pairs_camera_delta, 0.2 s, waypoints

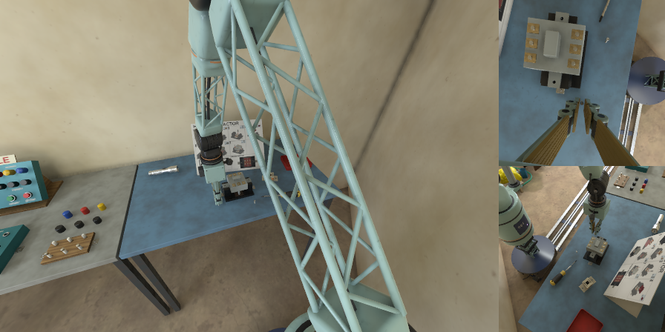R -152 160 892, 0 79 62, 32 58 -75, 12. Base. Head -20 38. Camera 725, 0 -79 -61

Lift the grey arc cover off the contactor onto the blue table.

position x=+5 y=-29 z=-13 rotation rx=+0.1 ry=+0.0 rz=+0.2 grip=+28 | base forward=+0 left=+0 turn_left=+0.0 | head pan=-0.7 tilt=+0.0
